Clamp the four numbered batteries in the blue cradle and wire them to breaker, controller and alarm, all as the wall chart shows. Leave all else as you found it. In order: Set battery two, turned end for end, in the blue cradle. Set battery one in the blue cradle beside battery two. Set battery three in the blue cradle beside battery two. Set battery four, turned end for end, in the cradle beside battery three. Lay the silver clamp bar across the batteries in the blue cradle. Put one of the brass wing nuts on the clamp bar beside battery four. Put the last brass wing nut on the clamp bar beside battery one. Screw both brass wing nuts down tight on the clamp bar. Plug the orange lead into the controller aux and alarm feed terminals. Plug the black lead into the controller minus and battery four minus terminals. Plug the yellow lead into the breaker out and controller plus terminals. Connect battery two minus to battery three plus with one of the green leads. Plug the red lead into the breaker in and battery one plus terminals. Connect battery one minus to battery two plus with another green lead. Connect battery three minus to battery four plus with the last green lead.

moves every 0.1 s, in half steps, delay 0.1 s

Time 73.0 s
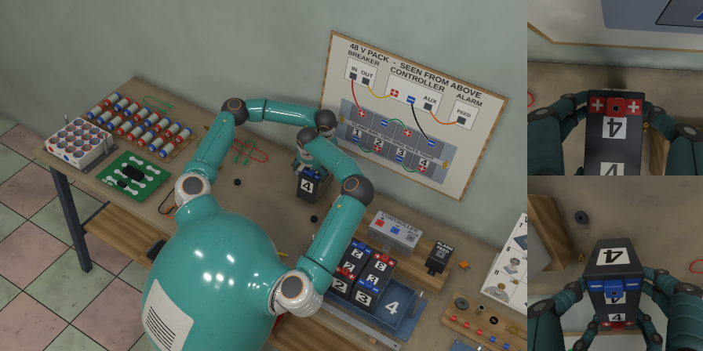C547 R561868593516596524416500555069t500455645i512541647m488542646e580799511 L576867615516596524584500446069t500544645i512458647m488458647e492814609

R494400490 L494400492e500458486
R494394490 L496394492e502456484
R496396488500498500500e488472490 L496392490502498498500e506456480
R500402476500490500500e500468476 L494400482502490498500e508456476
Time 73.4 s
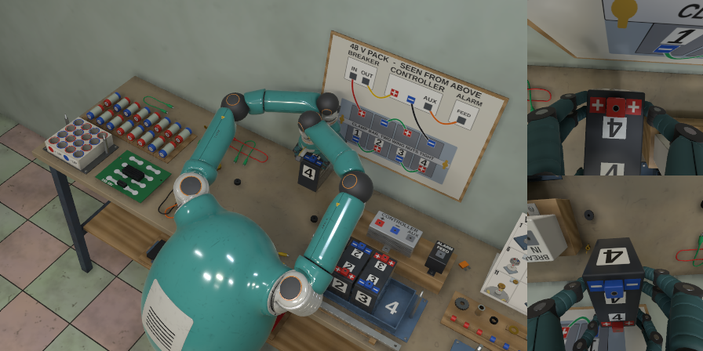C547 R560849592516596524416500554069t500455645i512541647m488542646e577792508 L575848615516596524584499446069t500544645i512458647m488458647e492806606

R505412462500480500500e513464462 L492410474500482500500e512462474
R511430452502472500500e531466449 L489430466500472498500e512464474
R515464444500466500500e547484447 L487460458502466498500e510476480
R517482444500462500500e553496447 L487482458502464500500e510484484
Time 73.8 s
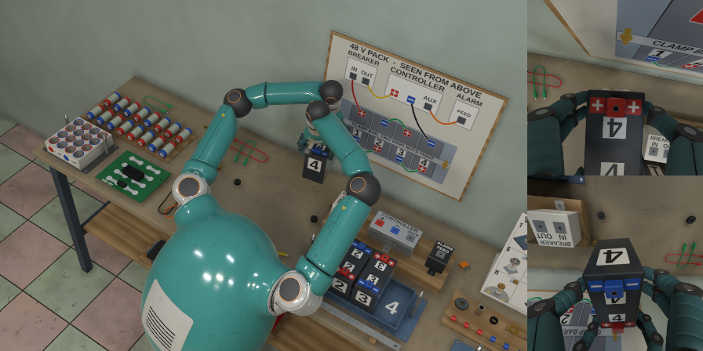C547 R563836585512596526408500540069t500455645i512541647m488542646e581786501 L574834610512596526592499461069t500544645i512458647m488458647e495798601

R519482446500462500500e549500447 L487480460500462498500e508482486
R519484448500462500500e545504449 L485480456500462498500e510482484
R517482448500462500500e541506451 L485482454502462498500e510480482
R517480448500462500500e539508453 L485480452502464498500e508470476
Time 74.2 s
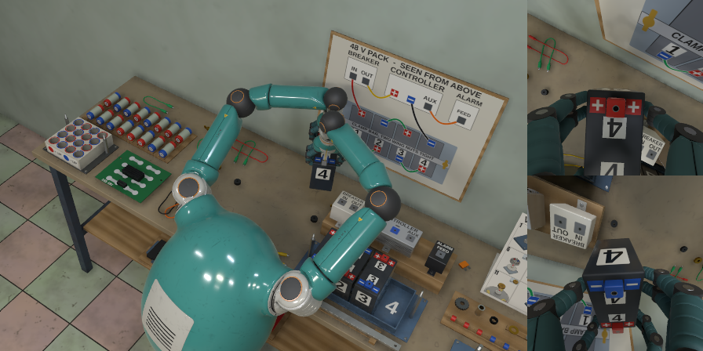C547 R568835574504596528401501512069t500455645i512541647m488542646e592787490 L571833601504596528599499488069t500544645i512458647m488458647e497796599

R517482450500462500500e535510455 L485480452500464500500e506464474
R517482454500462500500e531510457 L485482452500462500500e505460468
R519484454500462500500e529512459 L485482452502462498500e505466470
R519484456500462500500e527514461 L485482450502462498500e508476474
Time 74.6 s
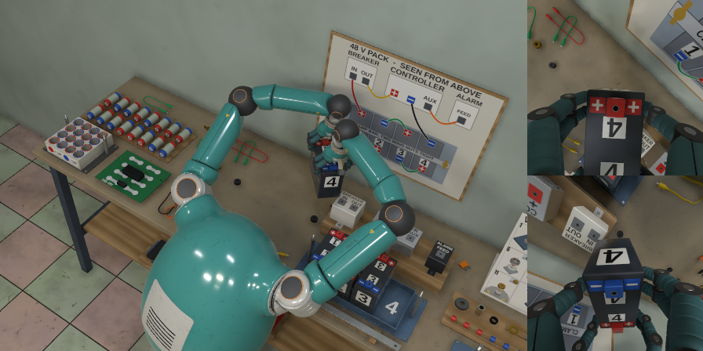C547 R573834565496596529401501484069t500455645i512541647m488541646e600789480 L568832592496596529599499516069t500544645i512458647m488458647e499789593

R517482458500462500500e523514466 L485482450500462500500e512482476
R517482458500462500500e519514468 L485482448500462500500e512482476
R517482460500462500500e517512472 L487482448500462498500e512482476
R517480462500462500500e516512474 L487482446502462498500e512484476
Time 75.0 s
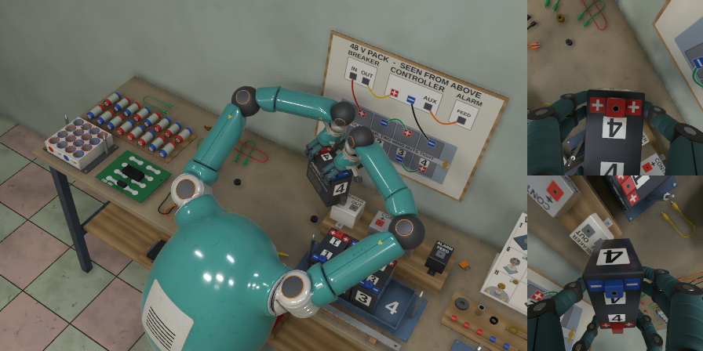C547 R577833556489596527409501458069t500455645i512541647m488541646e606793472 L565831581488596526590499543069t500544645i512458647m488458647e501786588

R515480462500460500500e514512478 L487482446502462500500e510486476
R515484464498460500500e512512480 L487484444500462500500e512486474
R515482466498462500500e510510482 L489482444500460498500e510484474
R513484466500462500500e510510484 L489484444500460498500e512484474
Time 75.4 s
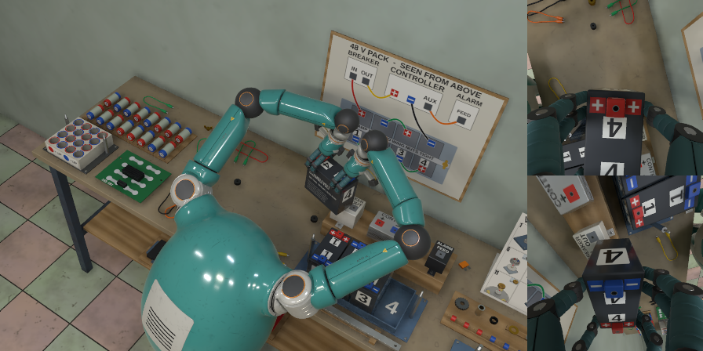C547 R582832549482596522425501434069t500455645i512541647m488541646e610796467 L563830570482596522575499566069t500544645i512458647m488458647e504783584

R511484468500460500500e508508486 L491484444500462500500e509484472
R511486468498460500500e506508490 L491486442502462500500e511486472
R509486470500462500500e506508492 L493486442502460500500e509488472
R509486470500462500500e506508492 L495486442500462500500e507486470
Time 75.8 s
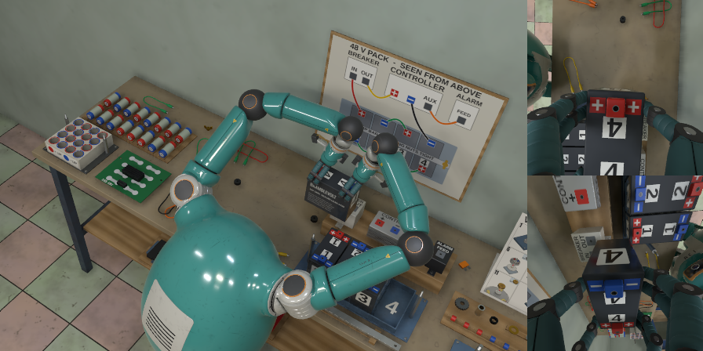C547 R585832543476596516446501416069t500455645i512541647m488541646e612799464 L561830557476596516553499585069t500544645i512458647m488458647e507781579

R507486470498460500500e504508496 L495486440500462498500e507486472
R505486472498460500500e502504498 L495486440500460498500e508488474
R506488474500460500500e502504498 L497488440500460500500e512494476
R504488474500460500500e502506498 L499488440500462500500
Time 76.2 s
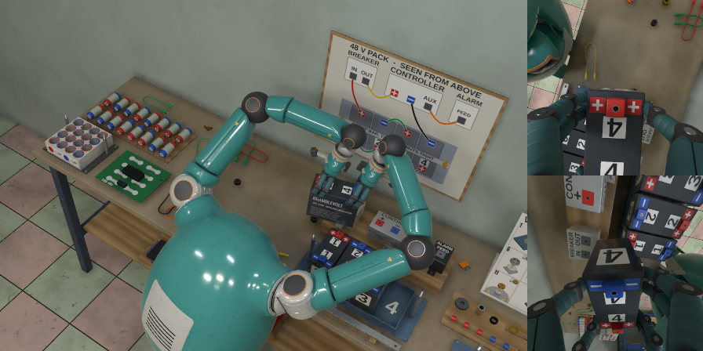C547 R588832537473596509472501404069t500455645i512541647m488541646e613801463 L561830545473596508527500596069t500544645i512458647m488458647e509778573

R503486472498462500500e500502500 L501488440500462500500
R501486472498462500500e498498504 L501488440500460500500
R500486474500460498500 L501486440500460498500
R498488474500460498500e498496502 L503486442500462498500
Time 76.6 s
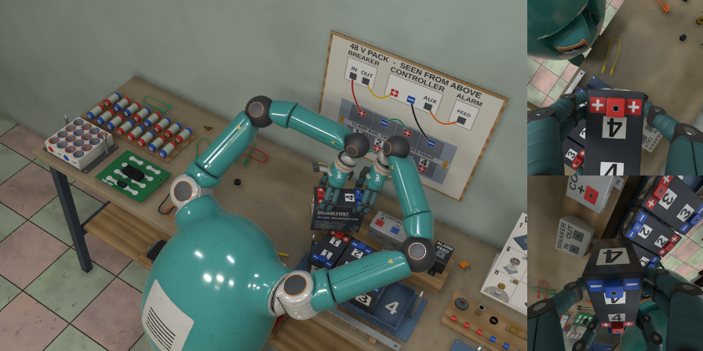C547 R589832532471596501500501400069t500455645i512541647m488541646e614803462 L561830531471596500499500600069t500544645i512458647m488458647e512777568

R496488474498462500500e496488492 L503486442500462500500
R496488474498462500500e494484492 L505488442500460500500
R496488474498460500500e492480490 L507488442500460500500
R494488474498460498500e492482490 L509490444500462500500
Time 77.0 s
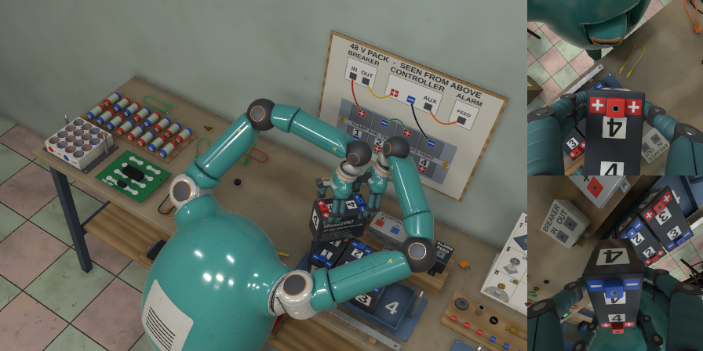C547 R589832526472596492528501404069t500455645i512541647m488541646e613802461 L562830518473596492471500596069t500544645i512458647m488458647e513775561

R491484472500462498500e490476486 L509486444500462498500
R491488472498462500500e492482488 L511488444500460500500
R489486472498462498500e490478488 L511484446500462500500
R490488476498468498500e492482488 L509486456500468500500
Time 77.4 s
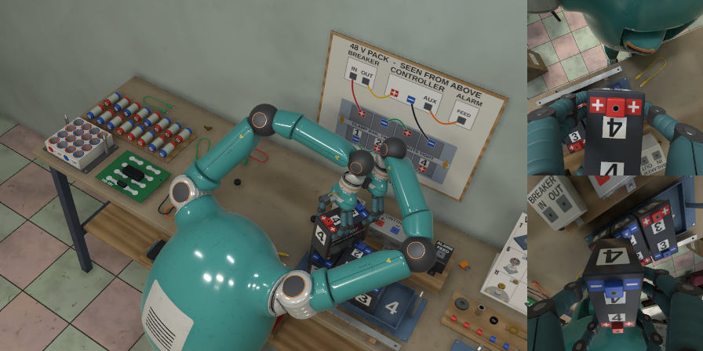C547 R589832521475596485554501416069t500455645i512541647m488541646e612798459 L564830505476596485446499584069t500544645i512458647m488458647e514774554

R492488482500476500500e496490492 L507486470500476498500
R494488490e498496496 L504486486500486500500
R496486496498496498500e498496500
Re498496502
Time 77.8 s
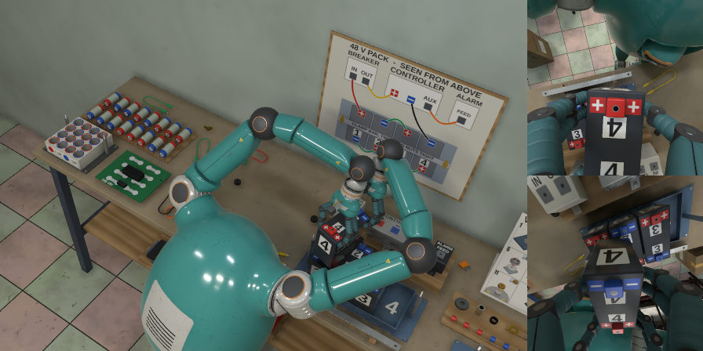C547 R588832517478596482565501424069t500455645i512541647m488541646e611796457 L566830499478596482434499575069t500544645i512458647m488458647e515772549

hold
L500488504
B500498501
B500494503
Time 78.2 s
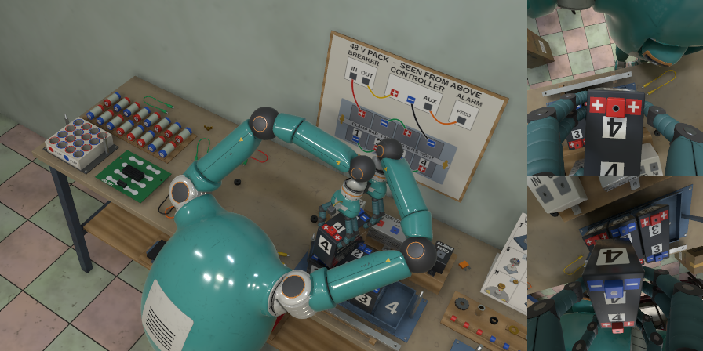C547 R588832517478596482565500424069t500455645i512541647m488541646e611796457 L566830499478596481434500575069t500544645i512458647m488458647e515772549

R498488498 B500490505
B500486507
B500482509
R498488498 B500478512
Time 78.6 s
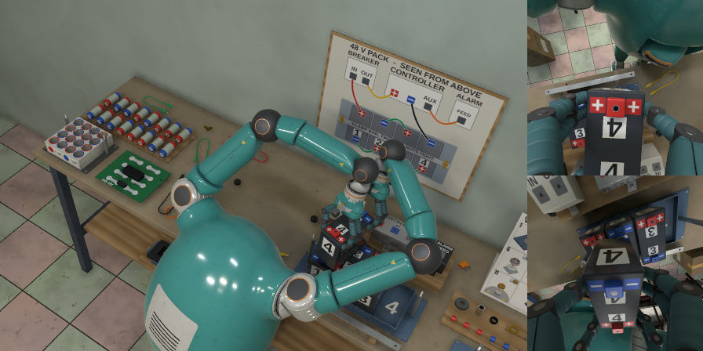C547 R590832516478596481567500425069t500455645i512541647m488541646e614796456 L569830497479596481433500574069t500544645i512458647m488458647e516772547

B500475514
B500472515
B501470516
B501467517
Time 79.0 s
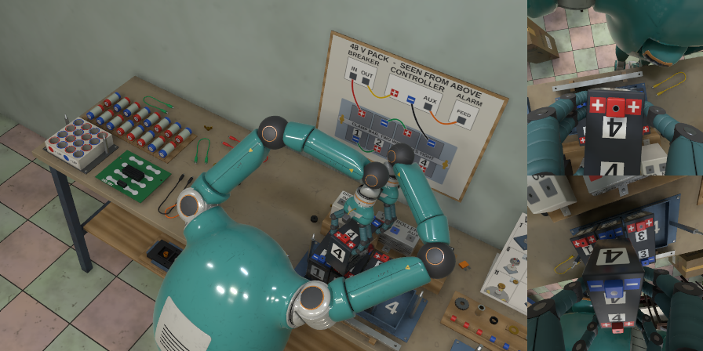C547 R596832512479596480570500428069t500455645i512541647m488541646e623796454 L576830492479596480430500571069t500544645i512458647m488458647e521772540

B501465518
B501464519
B501463520
B500463520
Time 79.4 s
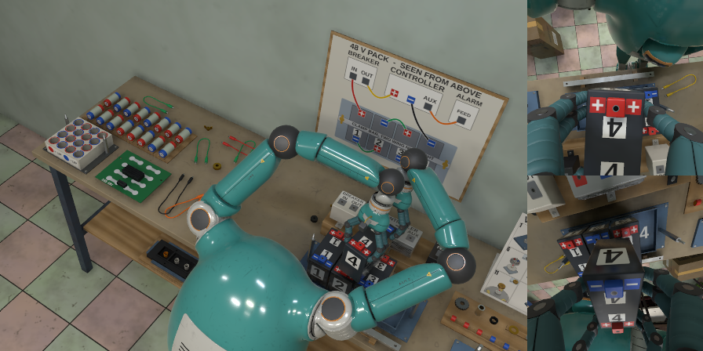C547 R605832507480596479574500433069t500455645i512541647m488541646e634796450 L586830486481596479426500567069t500544645i512458647m488458647e528772531

B500463520
B501463520
B501463519
B501464518
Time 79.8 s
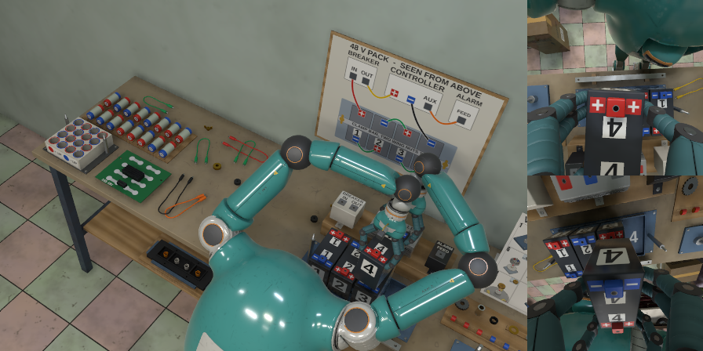C547 R615832502482596478578500437069t500455645i512541647m488541646e647796447 L597830480482596478422500562069t500544645i512458647m488458647e536772521

B501466518
B500469517
B500471516
B500474514
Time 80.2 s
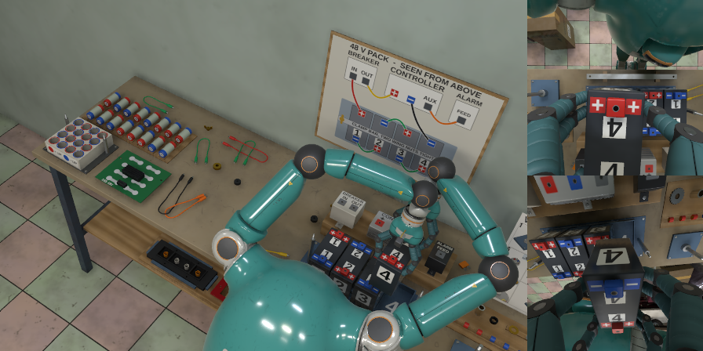C547 R624832498483596477581500441069t500455645i512541647m488541646e659796445 L607830475483596477419500558069t500544645i512458647m488458647e545772513

B500477512
B500481510
B501484508
B501488506
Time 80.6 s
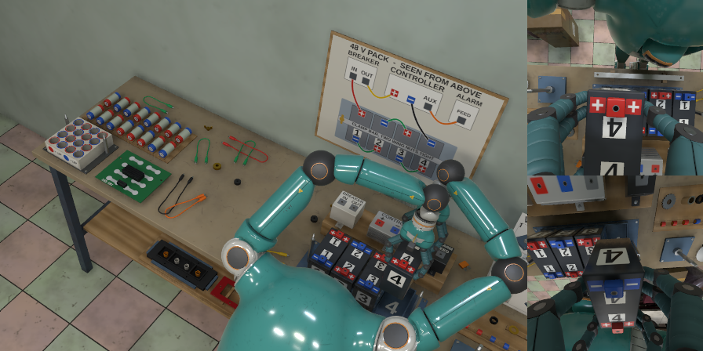C547 R630832496484596477583501444069t500455645i512541647m488541646e667796444 L614830472484596476417500555069t500544645i512458647m488458647e550772507

B500492504
hold
hold
hold
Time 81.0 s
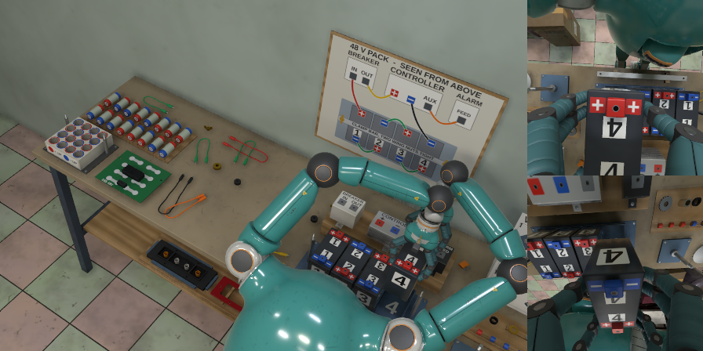C547 R632832495484596476584501445069t500455645i512541647m488541646e671796444 L616830471484596476416500554069t500544645i512458647m488458647e553772506

hold
hold
hold
hold
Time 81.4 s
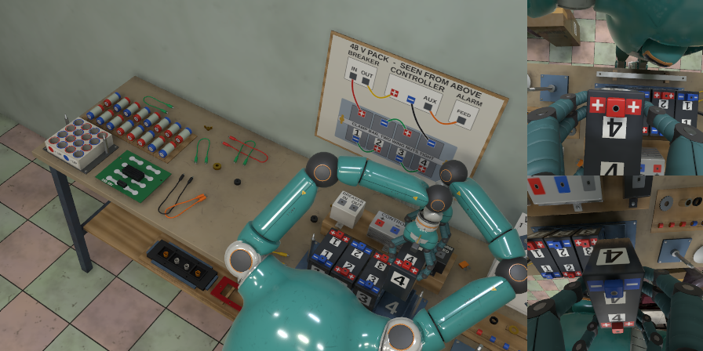C547 R631832495484596476584501445069t500455645i512541647m488541646e670796444 L615830471484596476416500554069t500544645i512458647m488458647e552772506

hold
R502502494502500500500 L502502494502500500500
R506520488502500502500 L506522488502500502500
R508540488502500504500 L508542488502500504500
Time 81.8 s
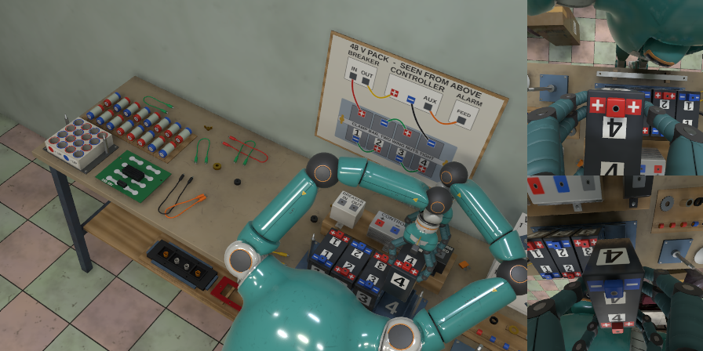C547 R632834494483596477584501445069t500455645i512541647m488542646e671797443 L616832471484596477416499554069t500544645i512458647m488458647e553772505

R508552492504500504500 L508552492504500506500
R506558496504500504500 L506558494506500506500
R504558496504498506500 L504560494504500506500
R504560496504500506500e518528478 L504558494504500508500
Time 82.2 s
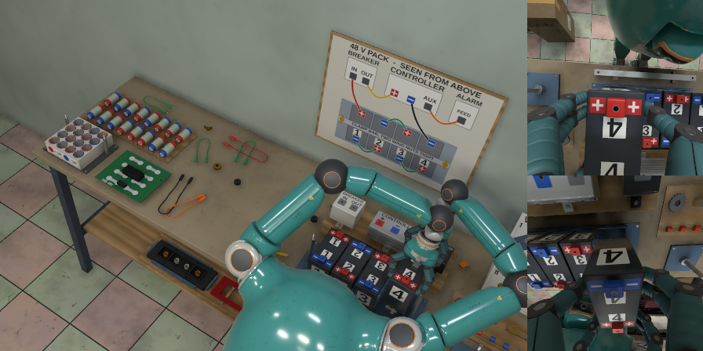C547 R633848493480596479584506446069t500455645i512541647m488542646e676803439 L618847469480596480416494554069t500544645i512458647m488458647e558777504

R506556496504500506500e514522480 L504556494506500508500
R504544496504500506500e512520484 L504544494
R502528498e508512488 L500528496504502504500
R500510500e504506494 L498510498
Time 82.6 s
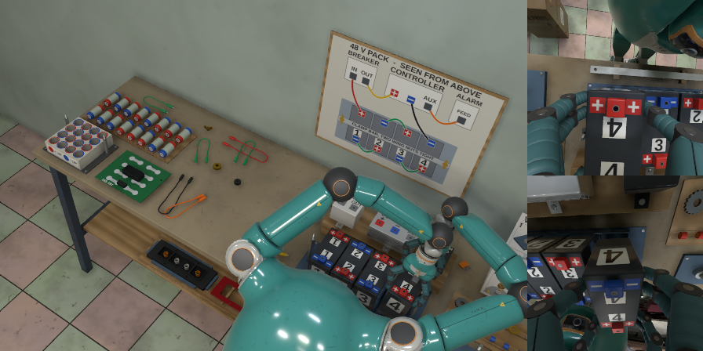C547 R635862492475595482583511446069t500456645i512542647m488542646e679810435 L619860468477596482416490553069t500544645i512458647m488458647e564783503

R498494500502500500500e502502496
Re500498498
hold
L498488498500500502500
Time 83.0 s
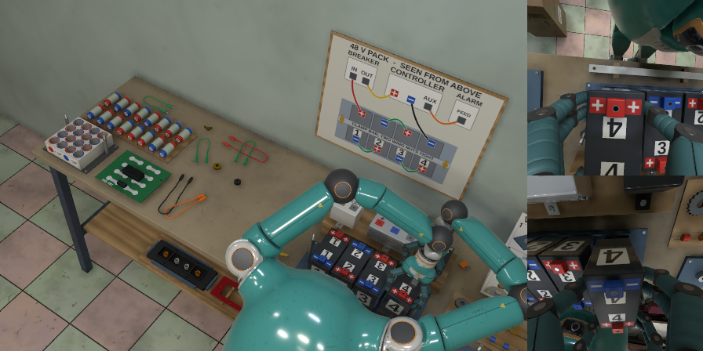C547 R635864492475595483583512446069t500456645i512542647m488542646e680811434 L619862468476596483416489554069t500544645i512458647m488458647e566784502

hold
hold
hold
R498488500
R498490502 L496490500
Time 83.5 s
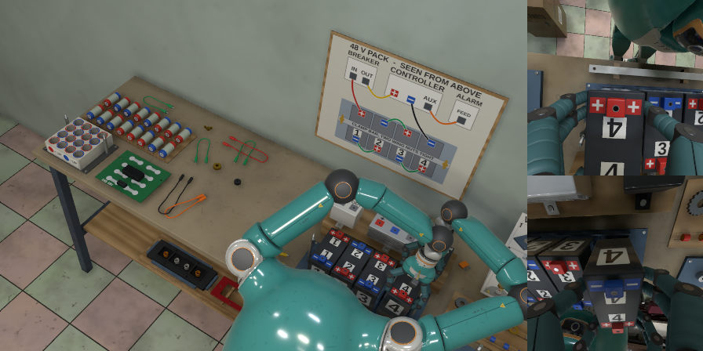C547 R635864492475595483583512446069t500456645i512542647m488542646e680811434 L619862468476595482416489553069t500544645i512458647m488458646e566784502

R496494504e498496504 L494494500502500502500
R496496504e500500502 L494496502
R496496504502498502500e500500500 L496498500
R496498502e500500500 L496498498
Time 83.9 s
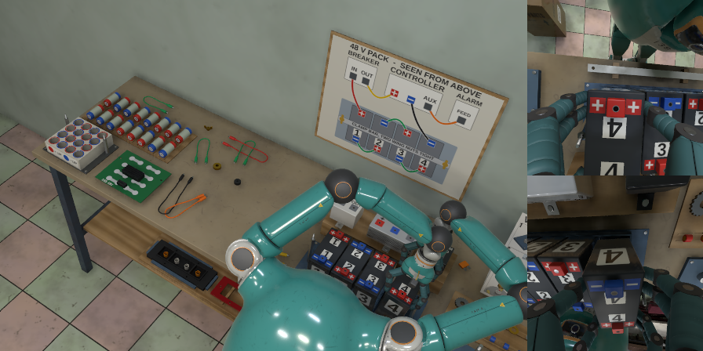C547 R634865492475595483583512446069t500455645i512541647m488542646e680812435 L619863469476595483416488553069t500544645i512458647m488458646e566784503

R498496500e500498500 L498496498
R500496500e500500500 L498496498
R500496500e500498500 L498498498
R498500500500500498500e500500502 L496500498
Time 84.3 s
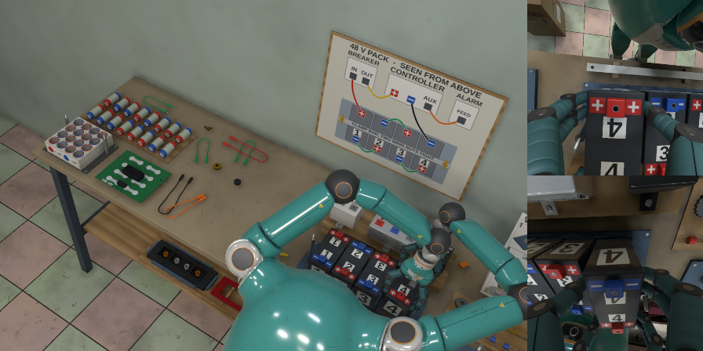C547 R634867492475595483584513447069t500456645i512542647m488542646e680812435 L619866469476595483416488553069t500544645i512458647m488458647e566785503

R498496500e498498504 L496498498500500498500
R498498502498500496500e498498508 L496498498
R496496502498500496500e496496510 L496496500498502498500
R498496502498500496500e498496508 L496496498498502496500
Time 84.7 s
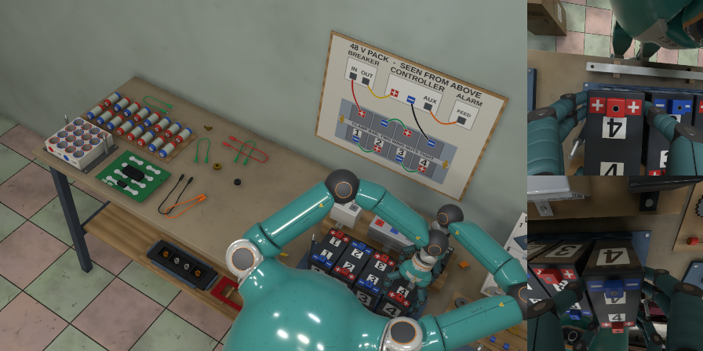C547 R634870492476595482584511446069t500455645i512541647m488542646e680813436 L618868469477596482416489553069t500544645i512458647m488458647e566786504

R498496502e496498506 L496498498
R500498500e498500504 L498498496
R500498500 L500498496
R500498500 L500498496
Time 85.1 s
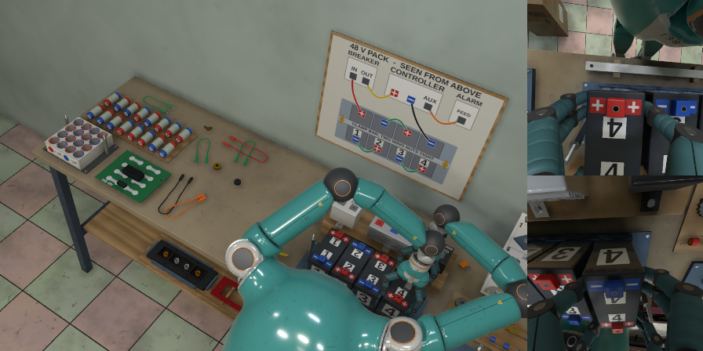C547 R633872493477596481584509446069t500455645i512541647m488542646e680814437 L618870469478596481416491553069t500544645i512458647m488458647e566786505

R500498500 L498498496
R500498500 L500498496
R502500498 L500502496500500500500
R502500498
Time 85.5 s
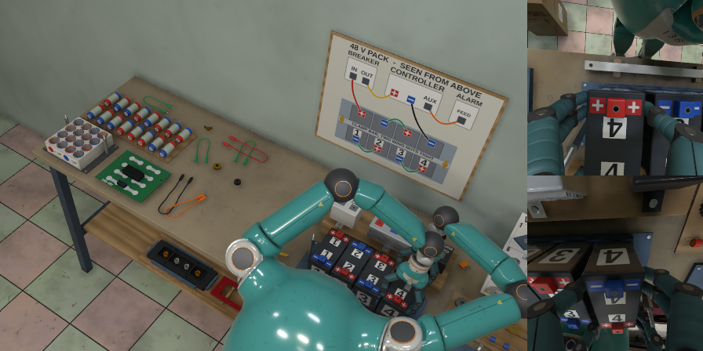C547 R633873493478596481584509446069t500455645i512541647m488542646e680814437 L618872469478596481416492553069t500544645i512458647m488458646e566787505

R502488498 L500488498
hold
hold
L500488496
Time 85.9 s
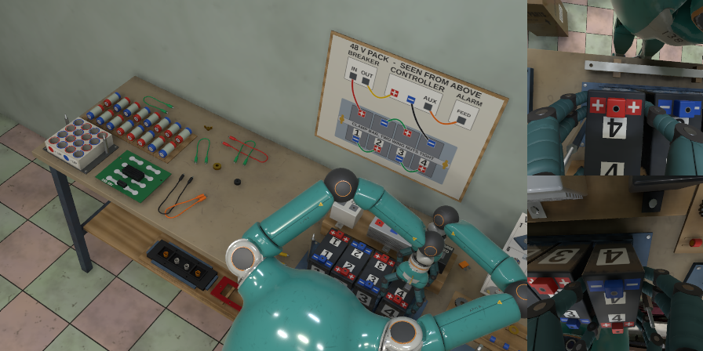C547 R633873493478596481584509446069t500455645i512541647m488541646e680814438 L618872469478596481416492554069t500544645i512458647m488458646e566787506

hold
hold
R500504496t500528494i500477496m500477496 L500504492t500472494i500523496m500523496
R502508496t500505500i500496500m500496500 L500508492t500495500i500504500m500504500
R504508494t500499500i500501500m500501500 L502508492t500501500i500498500m500498500
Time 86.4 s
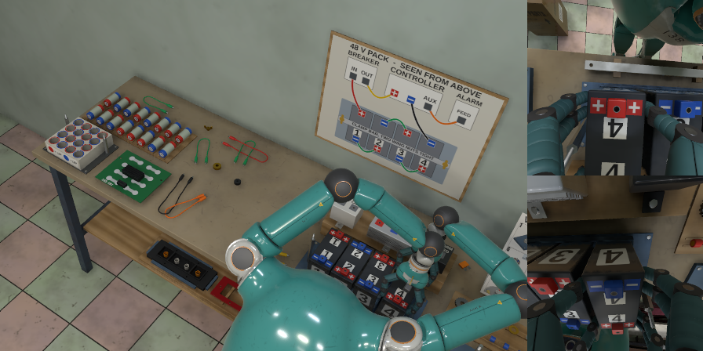C547 R633873493478596482584509446070t500455645i512541647m488542646e680814437 L618872469479596481416492553070t500545645i512459646m488459646e566787505

R506508494t500498500i500503500m500503500 L504508492t500501500i500497500m500497500
R506502492t500497500i500504500m500504500 L504504492t500502500i500495500m500495500
R506496492t500496500i500507500m500507500 L504500492t500503500i500493500m500493500
R504494496t500497501 L502496494t500502501
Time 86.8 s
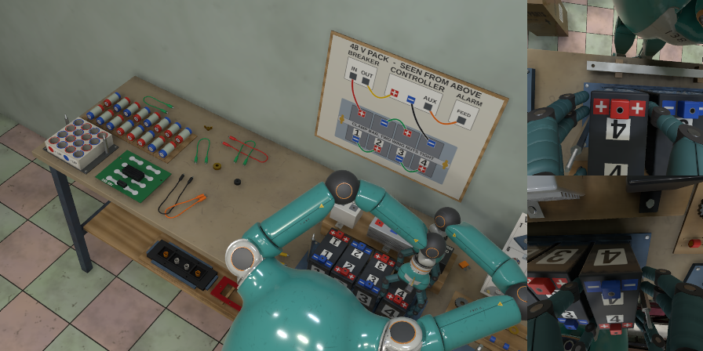C547 R634873492478596482584509446078t500450645i512545647m488545646e680815436 L619872468478596481416492554078t500551645i512455646m488455646e567787505

R500492498 L498496498
R496492500 L496496500t500499501
R494492500 L494496502
R492492502 L494494502
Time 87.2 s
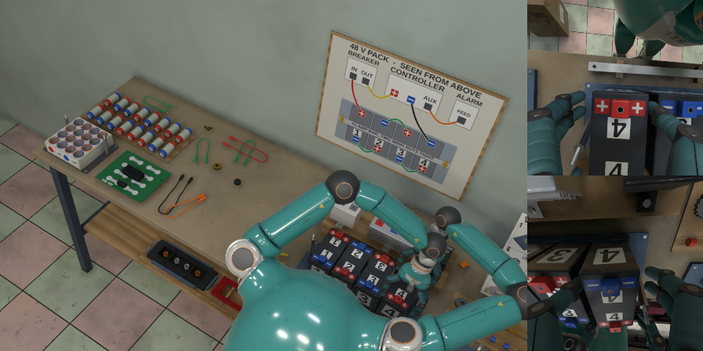C547 R634872492478596481584508446083t500450646i512549647m488549646e680814436 L619871468479596481416492554083t500551646i512451646m488451646e567787504

R492492502 L492494502
R494494502t500497500
R494494502t500497499 L494496502
R496488502 L496490502
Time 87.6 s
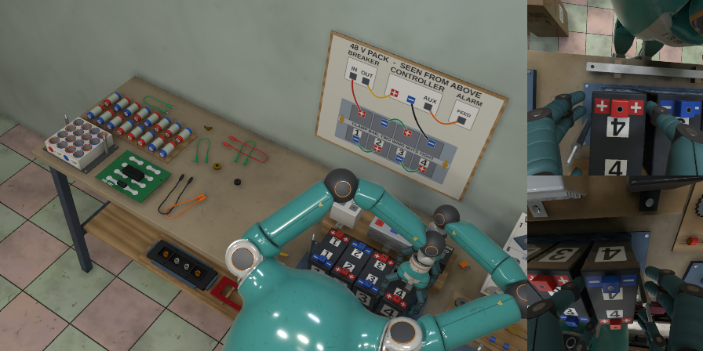C547 R633871493478596481584508446082t500450646i512549647m488549646e680814437 L618870469478596481416492554082t500550646i512451646m488451646e566786505

R496480500t500496499 L498482500500498500500t500501499
R498466500498500496500 L500468500496498496500
R498458500494500492500t500498500 L498460502494500494500
R498454502492500490500t500502500 L498454502492500492500
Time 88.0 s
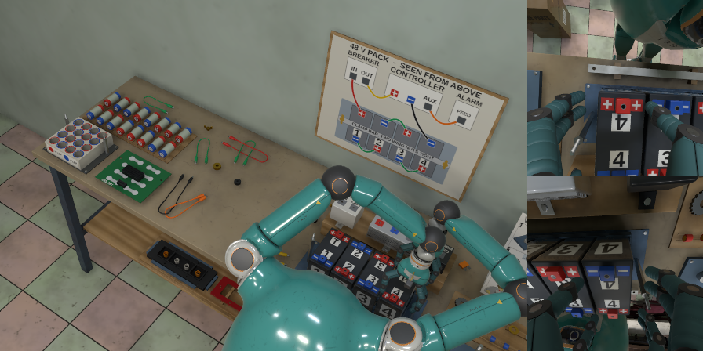C547 R633866493480596480584506446086t500447645i512549647m488549646e679812438 L618865469480596479416494553083t500551645i512451646m488451646e564784506

R500458502492500490500 L498456500492500494500
R500472500 L500472500496500496500t500499500
hold
hold
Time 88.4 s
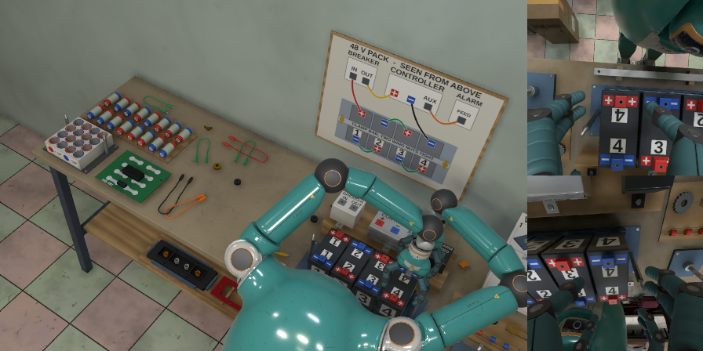C547 R633859493485596476584499446084t500449645i512549647m488549646e677808442 L617858469484596475415500553083t500551645i512451646m488451646e560781509

hold
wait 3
L498500500
hold
hold
